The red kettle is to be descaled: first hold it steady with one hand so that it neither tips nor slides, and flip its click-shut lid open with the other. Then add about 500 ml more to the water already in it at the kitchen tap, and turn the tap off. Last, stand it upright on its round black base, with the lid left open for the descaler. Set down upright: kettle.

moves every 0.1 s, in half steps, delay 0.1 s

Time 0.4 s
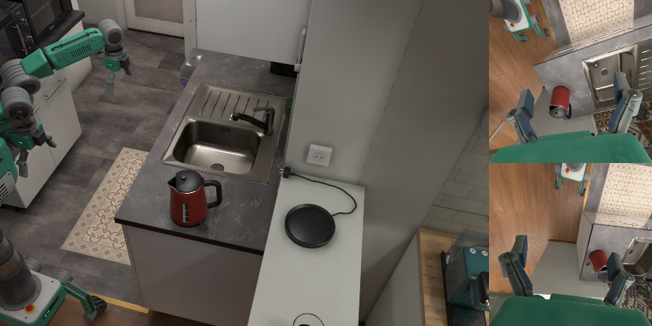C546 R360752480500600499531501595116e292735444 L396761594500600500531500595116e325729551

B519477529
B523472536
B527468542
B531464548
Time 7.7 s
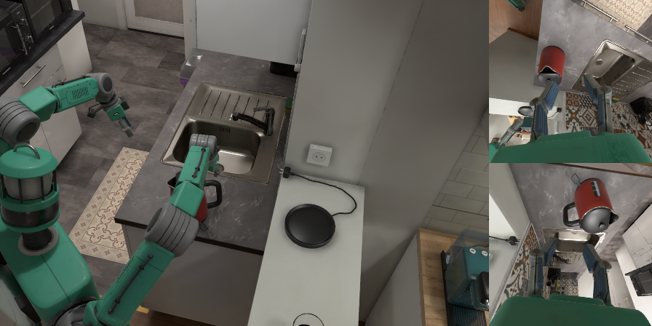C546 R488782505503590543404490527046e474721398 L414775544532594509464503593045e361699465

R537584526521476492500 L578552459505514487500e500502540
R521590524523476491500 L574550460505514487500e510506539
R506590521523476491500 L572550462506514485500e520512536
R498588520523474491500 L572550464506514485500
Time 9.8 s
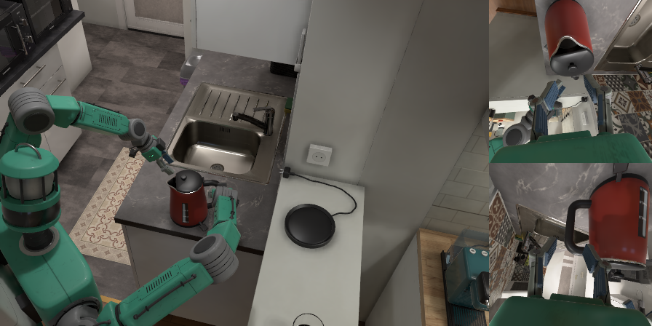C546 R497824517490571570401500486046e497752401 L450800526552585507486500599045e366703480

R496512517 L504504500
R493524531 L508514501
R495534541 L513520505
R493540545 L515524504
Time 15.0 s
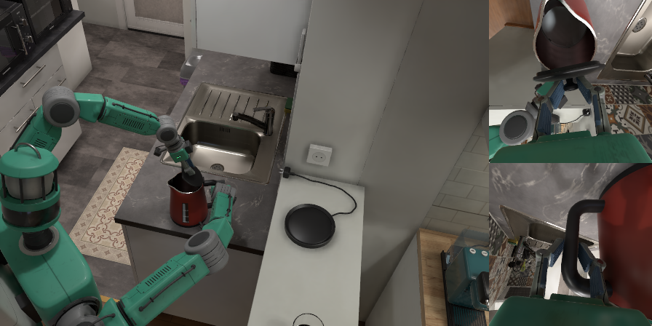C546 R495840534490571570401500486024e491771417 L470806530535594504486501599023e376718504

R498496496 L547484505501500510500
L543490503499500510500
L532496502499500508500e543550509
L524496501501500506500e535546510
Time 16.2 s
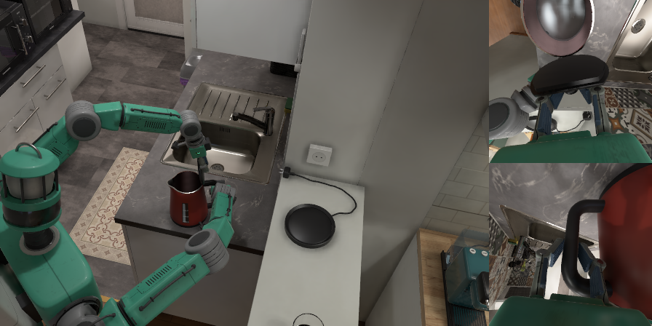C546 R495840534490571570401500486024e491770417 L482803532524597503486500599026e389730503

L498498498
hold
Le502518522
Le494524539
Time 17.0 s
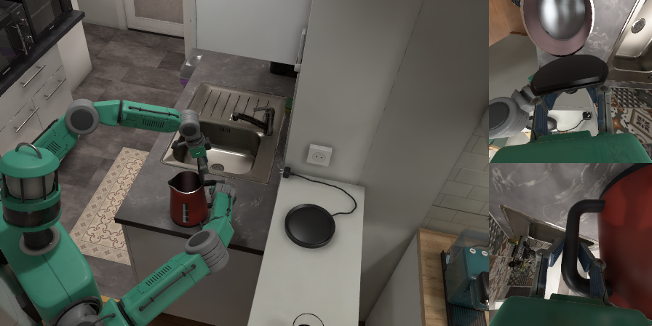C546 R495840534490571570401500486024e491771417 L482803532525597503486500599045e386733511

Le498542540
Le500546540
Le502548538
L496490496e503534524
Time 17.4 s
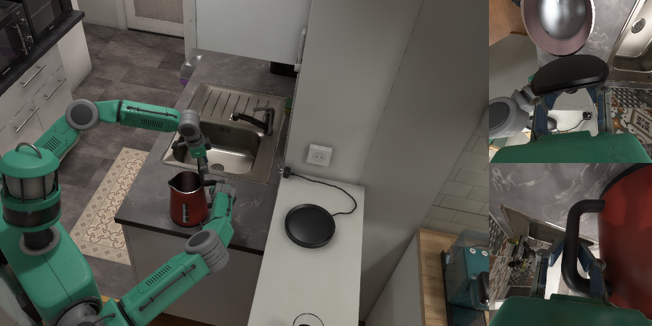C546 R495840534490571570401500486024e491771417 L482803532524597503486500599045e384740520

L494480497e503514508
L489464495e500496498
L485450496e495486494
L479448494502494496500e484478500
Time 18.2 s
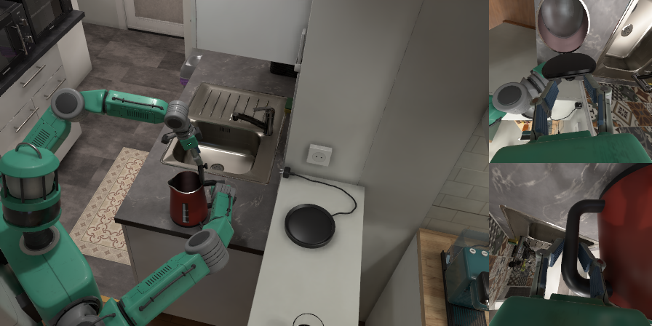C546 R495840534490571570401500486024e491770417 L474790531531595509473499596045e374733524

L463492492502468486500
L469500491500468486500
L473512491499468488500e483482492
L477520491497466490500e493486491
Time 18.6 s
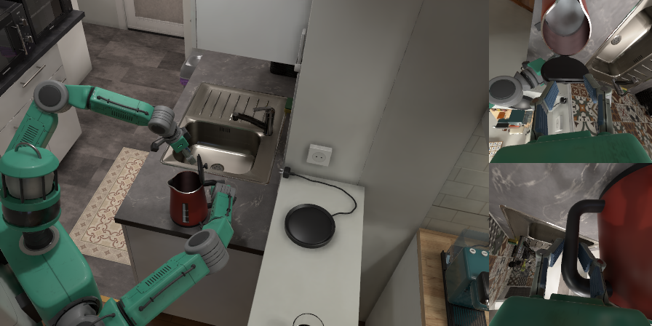C546 R495840534490571570401500486024e491771417 L467790530538591519451502587045e364724522

L477526489495466491500
L477526489495464491500
L477526489495464492500
L479526488495464492500
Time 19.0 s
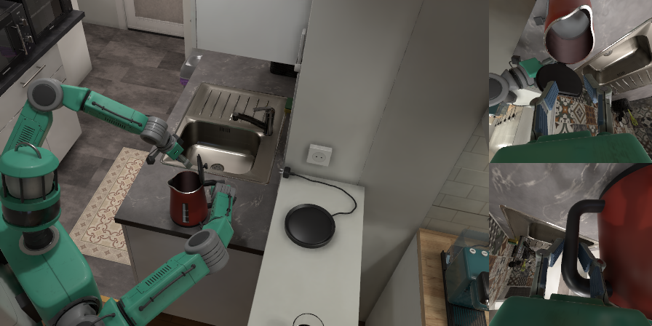C546 R495840534490571570401500486024e491771417 L462796528538589526430509571045e361719518

L477528489495464491500
L477526489497466490500e513488470
L477524489497466490500
L479524488495466491500
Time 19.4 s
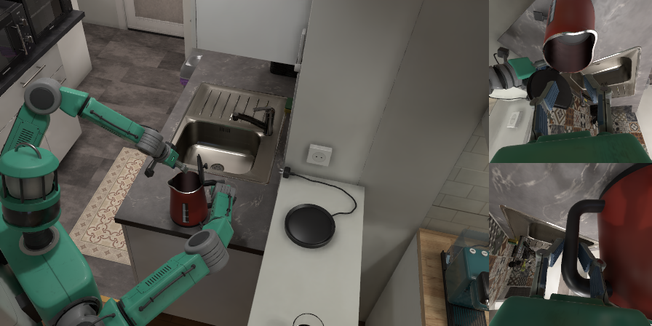C546 R495840534490571570401500486024e491771417 L457803526537587533415517550045e363714510

L479524488495466491500e521494471
L477528489495464492500e522498477
L475528491495464491500e525498473
L475526491495464491500e526498465
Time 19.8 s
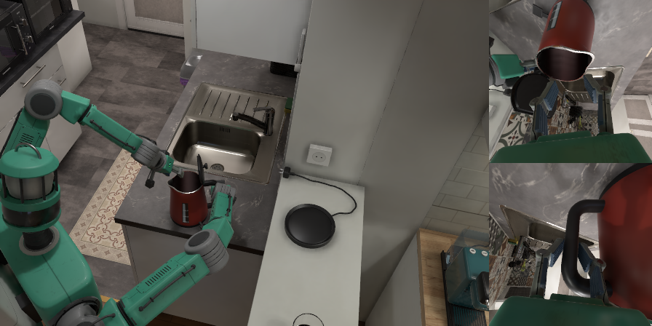C546 R495840534490571570401500486024e491771417 L453809525533586539406524525045e366711503

L477526489495464491500e530500462
L479526488497464490500e530502464
L479524488497468492500e528504467
L481518492497474494500
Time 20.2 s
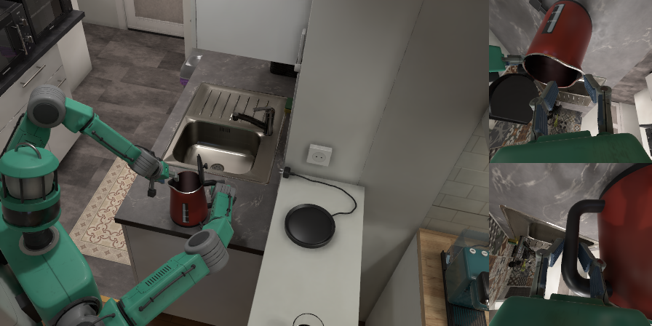C546 R495840534490571570401500486024e491771417 L448815523528585545405532499045e371710493

L487512493497482494500
L491506495498490496500
hold
hold
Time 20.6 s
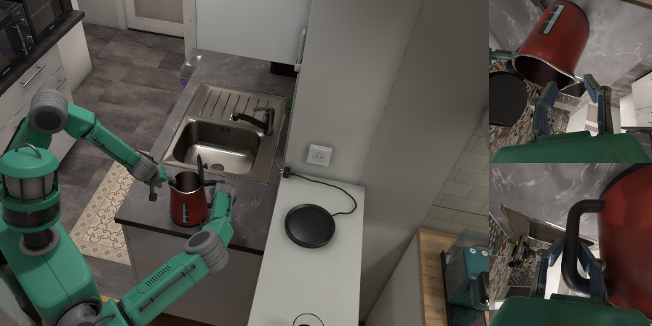C546 R495840534490571570401500486024e490771417 L446818522525585546407535487045e374710488

hold
hold
hold
L500498496
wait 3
L500502500
L502510504500498500500
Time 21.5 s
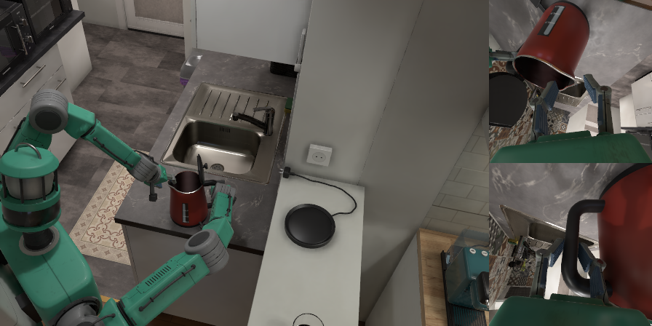C546 R495840534490571570401500486024e491771417 L446818522526585546407535487045e374710488

L505522509
L508530513
L508534517502498502500e534530516
L508536517e534532516
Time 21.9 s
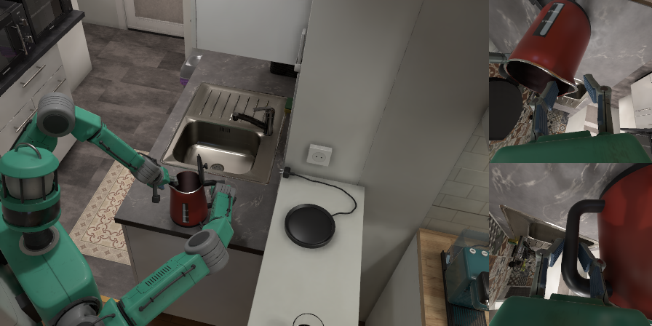C546 R495840534490571570401500486024e491771417 L448824525525585546407534486045e378713488

L506528513
L503514506
L500504502
hold
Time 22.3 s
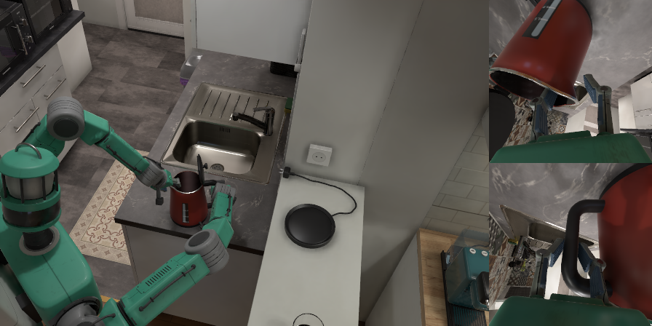C546 R495840534490571570401500486024e491771417 L449830527524585547407534486045e383717489

hold
L500496498500500500460
L498496498500500500460
L498496496500500500460
L498496496500500500460
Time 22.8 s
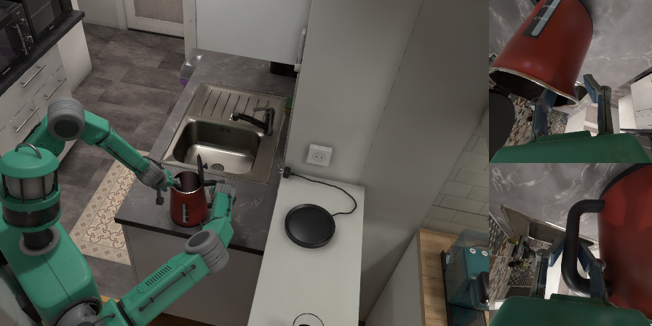C546 R495840534490571570401500486024e491771417 L449830528524585547407534486040e383717490

hold
hold
hold
hold
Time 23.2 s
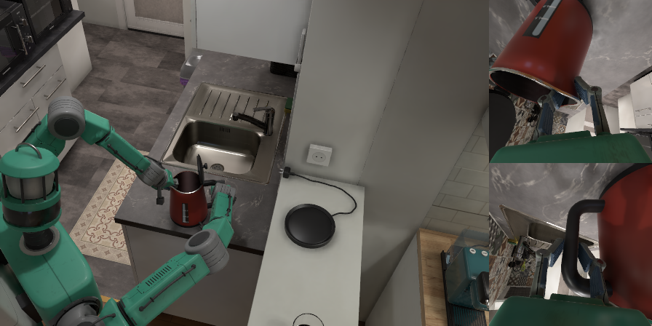C546 R495840534490571570401500486024e491771417 L449830528523585547407533486012e383717491

hold
hold
hold
Re491498509
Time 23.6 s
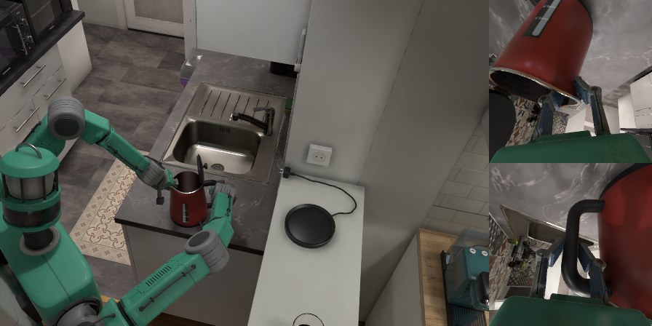C546 R495840534490571570401500486024e491771417 L449830528523586547407533486011e383717491

Re484488516
Re482488516
Re482490516
Re482492518
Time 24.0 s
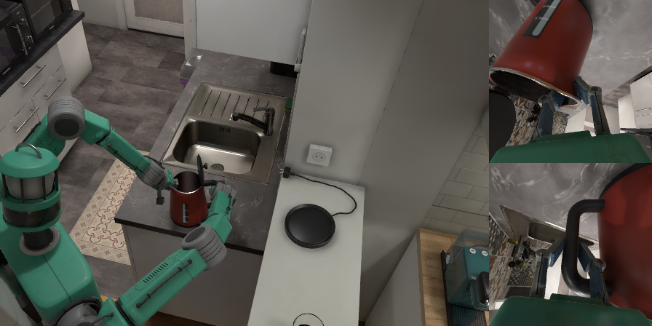C546 R495840534490571570401500486024e488767419 L449830528523586547407533486011e383717491

Re482492516
Re482494516
Re482496516
Re482496516
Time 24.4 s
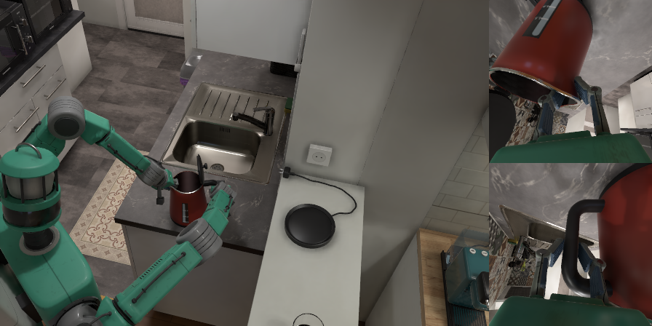C546 R495840534490571570401500486024e484763421 L449830528523586547407533486011e383717491

R500490498 L496490496
R500482498 L496480496
R500466496 L496462496
R501450492502502500500 L495442494
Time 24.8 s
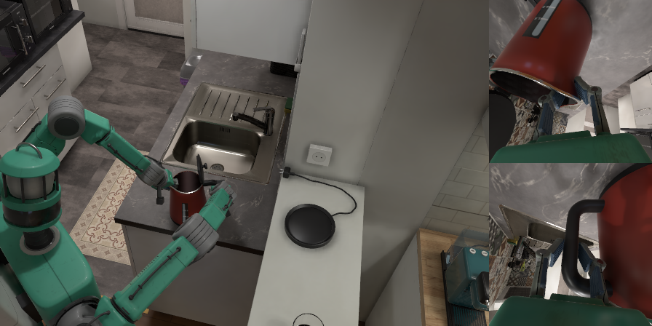C546 R494840534490571570401500485024e482761423 L449829528522586546406532486011e383717491

R502444478502508498500 L497430488502506496500
R506448463502514498500 L500434482501512494500e464480516
R512460444500520498500 L503448475501518492500
R514476430500526500500 L507464471501524492500
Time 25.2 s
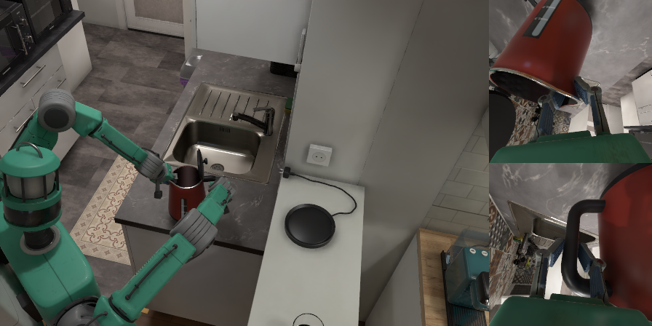C546 R495830531493571570400500491024e481750419 L449819526524586545405531490011e375712494

R513484420500530500500 L510472467501528494500
R513486414500532500500 L512476464501530494500
R510488410500532498500 L512478462501532492500
R506488411500532498500 L512478462499532494500e488502517
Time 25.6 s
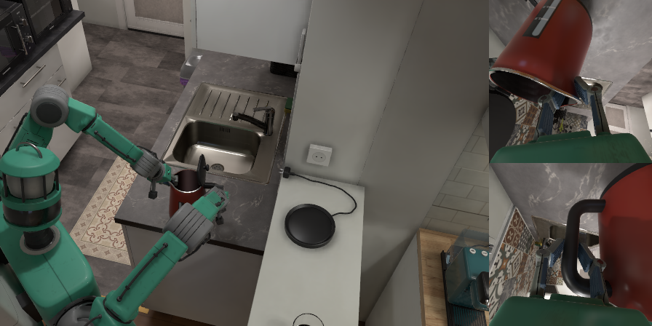C546 R497827515508570571401500512024e478735411 L452816520532586539405531510011e371710495

R504490411498532500500 L512476464499532494500e487506526
R502488413498532500500 L514478466499532494500e489506525
R500490413498532500500 L514478466499532492500e491508525
R497488416500532500500 L514478464499532492500e491510529
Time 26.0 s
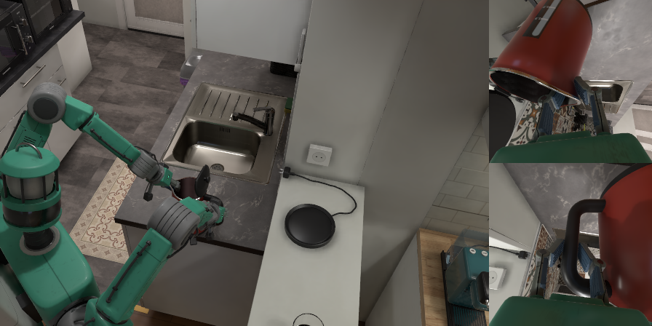C546 R498826497525570566407500536024e470723406 L455815512541586529411531532011e369711499

R494490412500534500500 L516478462499534494500e494514533
R492488412498534500500 L518478462497534494500e494518537
R493490422498530500500 L516478466497530494500e496522537
R493490436500524498500e471484493 L513480472499524492500e498520532
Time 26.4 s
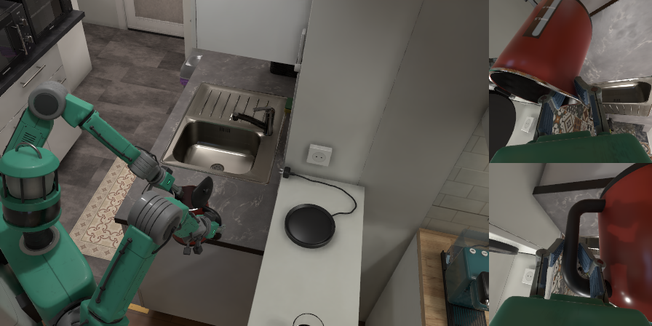C546 R497825479541571558419500558024e459714403 L459813504547587518422531554011e368713505

R495494454500518500500 L510482481499518492500e499518526
R497494470500512500500 L507482487497510494500e498512520
R498494482
L498484498497502494500
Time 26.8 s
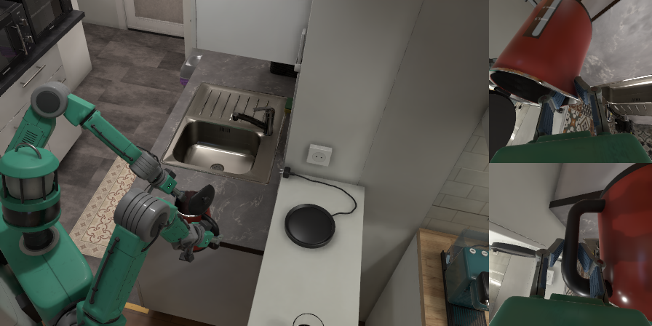C546 R496824469549571551427500569024e454711402 L462813500549586512430531564011e368716509

hold
hold
hold
B497503494
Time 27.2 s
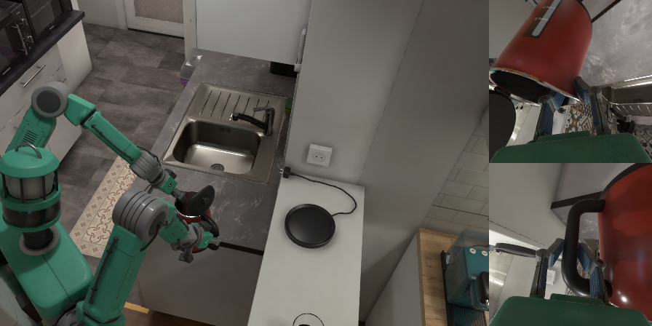C546 R495824469549571551428500569024e454711402 L462813500550586511431532565011e368716509

B491508483
L494482499 B483515471
B477522459
B471529448
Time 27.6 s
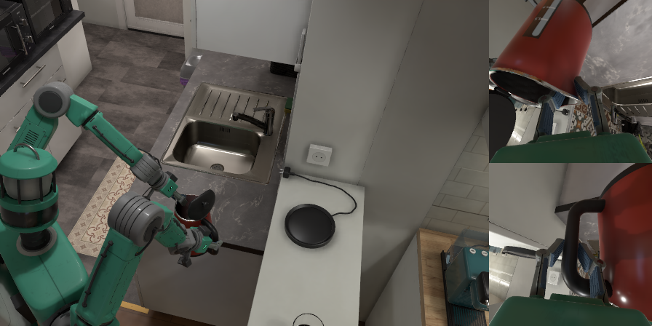C546 R495824462551571549431500573024e448711398 L463813495550586509434531568011e368716509

B466533439
B463537431
B461539427
B460540425
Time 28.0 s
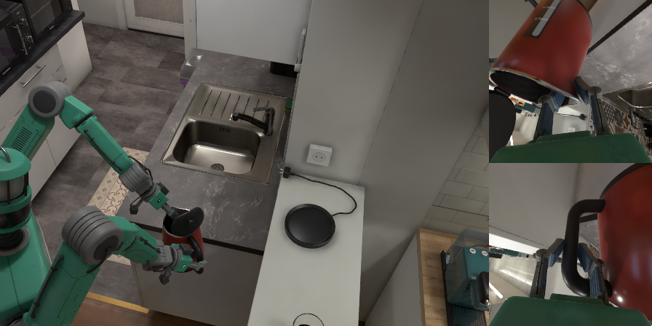C546 R482824441559571539446500584024e425710387 L456813479551586500447531579011e366716511

B460540424
B461539426
B463536432
B466533439
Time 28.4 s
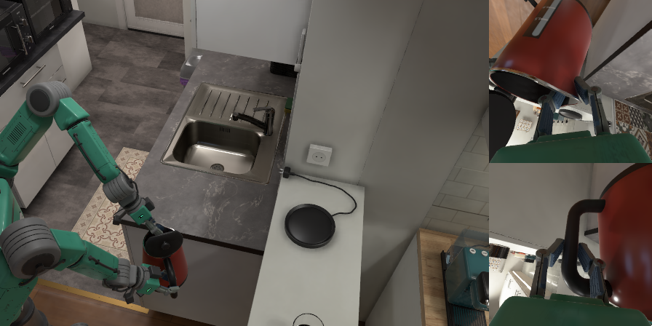C546 R462823418567571524466500594024e395711377 L446813461549586488466532589011e365716511

B471528447
R500498498 B477522457
B484516470
B491509483
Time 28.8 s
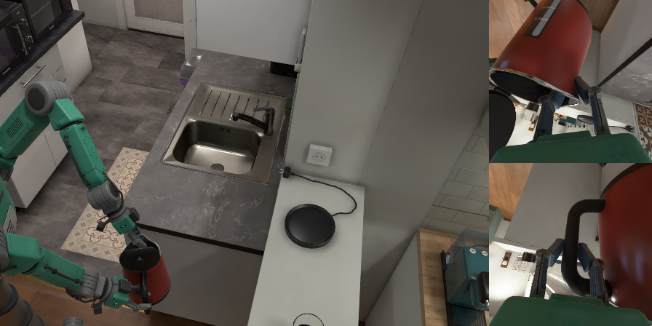C546 R444823405570570513481500598024e372711374 L435812450547586480481532593011e365716512

B496504493
B498508494
B496519488
B493532481
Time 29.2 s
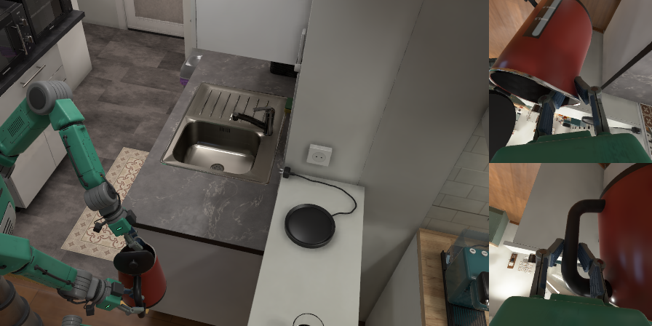C546 R441824402570571511485500599024e367711375 L434813447546586479485531594011e365716513

B490543475
B489552469
B488558465
B487562462
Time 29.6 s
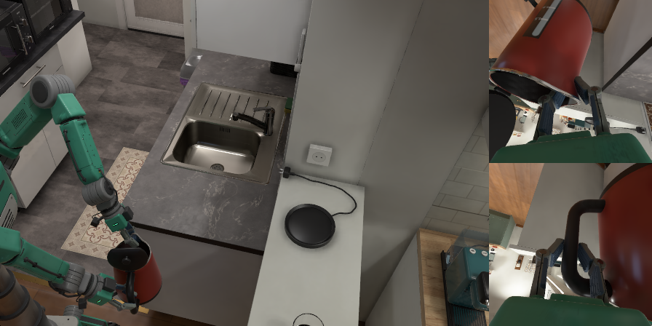C546 R433824408571571506493499600024e357711390 L429813453544586476492531595011e365716527

B486562461
B486561461
B487558462
B489554465
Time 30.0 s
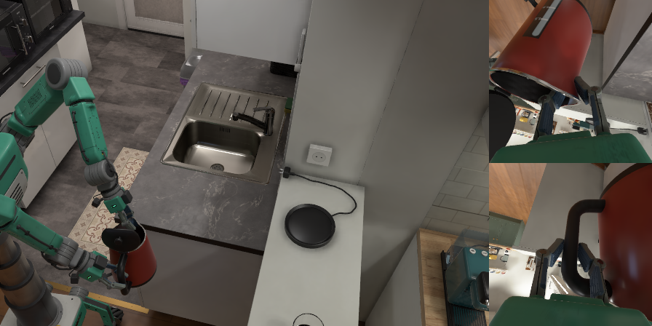C546 R423823423571571497504500600024e345711410 L424813469541586470502532595011e369716545

B490548470
B491539476
B493529482
B496517489
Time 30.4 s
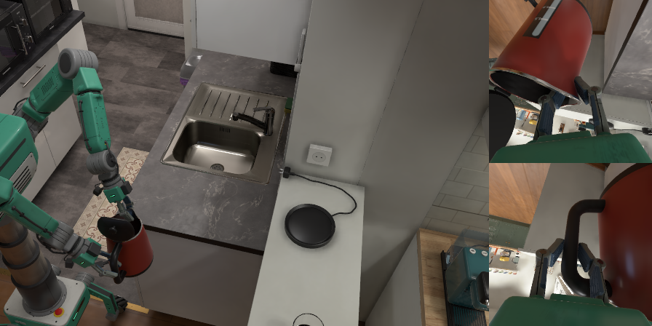C546 R416824433570571490513500599024e337711426 L422813478538586466511532594011e374716559

B499507496
B500505500
B501511501
B502520500
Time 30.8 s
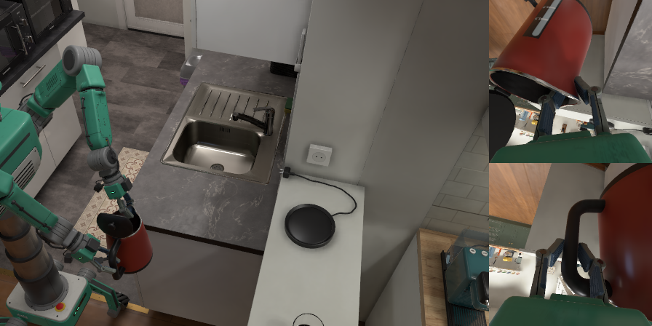C546 R415824434570571489515500599024e336711428 L421813479538586466513532594011e375716561

B502528499
B502536499
B503542500
B504547500
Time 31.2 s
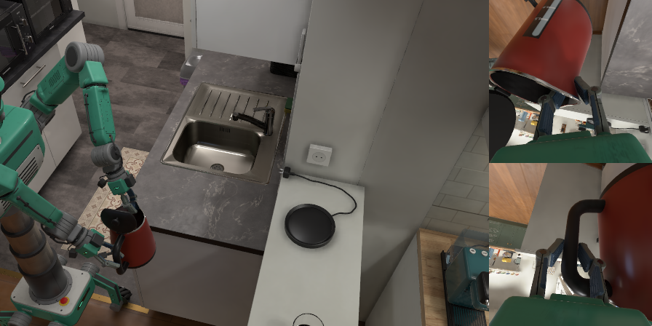C546 R417824443570571490515499599024e339711442 L424813488538586466514531594011e378716573

B504551499
B504556498
B505560499
B505564499
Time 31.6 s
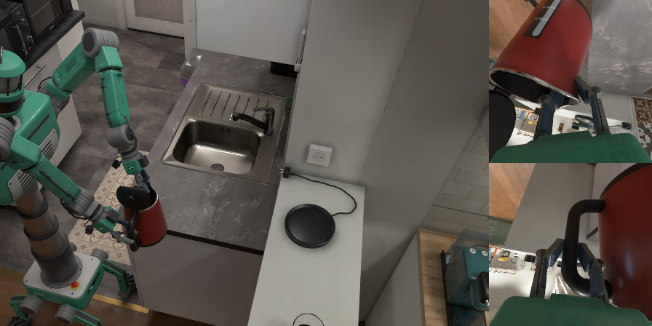C546 R425824466570571489516500599024e346711463 L431813511537586466514532594011e385716595

B505567499
B506570499
B506572499
B505573499
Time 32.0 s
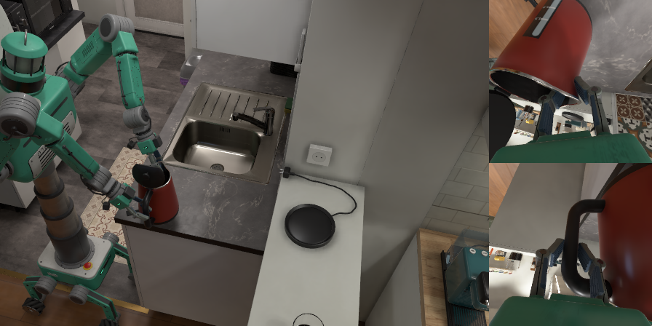C546 R433824493570571489516500599024e354711490 L440813538537586466514531594011e394716622

B505572499
B506571499
B506569499
B505565499
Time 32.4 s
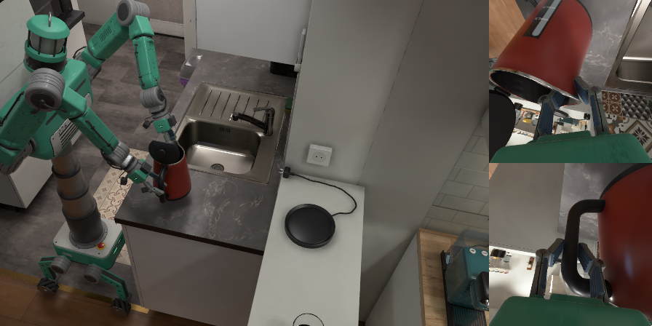C546 R442823523570571489516500599024e364711521 L449812568537586465514532594011e404716652

B504561499
B504558499
B504554499
B504548499
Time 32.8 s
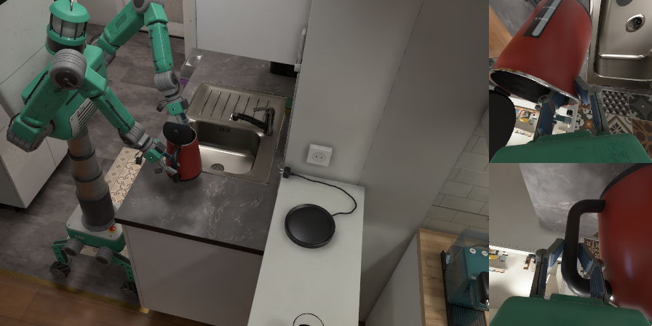C546 R451824549570571488516500599024e372711546 L458813593537586465514532594011e413716677

B504542499
B503536500
B502529500
B502522500
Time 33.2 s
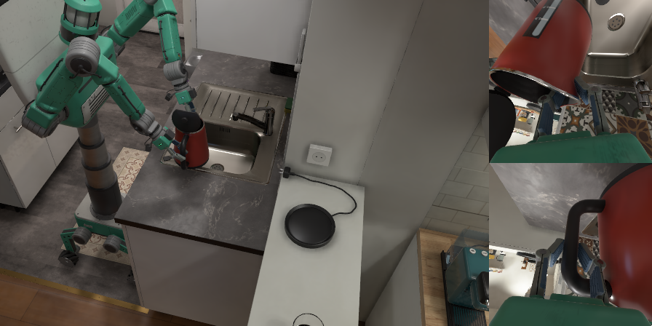C546 R457824566570571488517500599024e378711563 L464813611537586465515532594011e419716695

B501515500
hold
hold
hold
